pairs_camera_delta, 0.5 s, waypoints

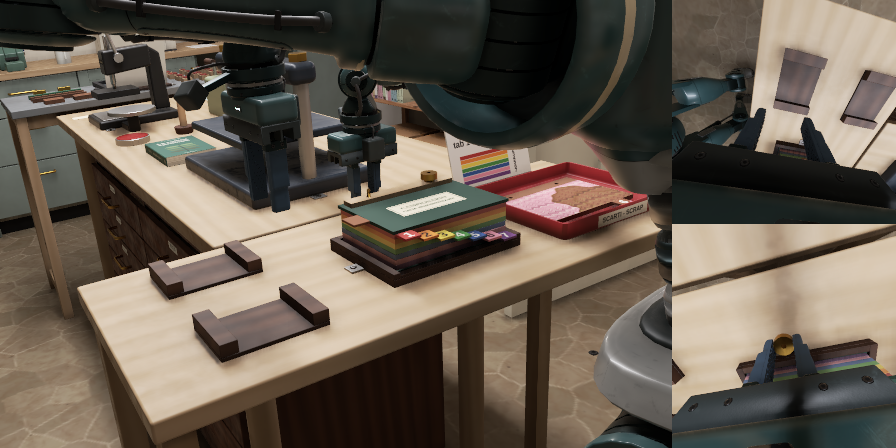R 51 -44 1165, 7 93 36, 86 -24 45, 25. L -79 -34 795, 8 93 35, -50 -26 82, 50. Base. Camera 423, -8 -93 -35

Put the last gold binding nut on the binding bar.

R: position x=-3 y=-44 z=-23 rotation rx=-1.3 ry=-15.3 rz=-6.2 grip=-9 | L: position x=+0 y=+0 z=+0 | base forward=+0 left=+0 turn_left=+0.0
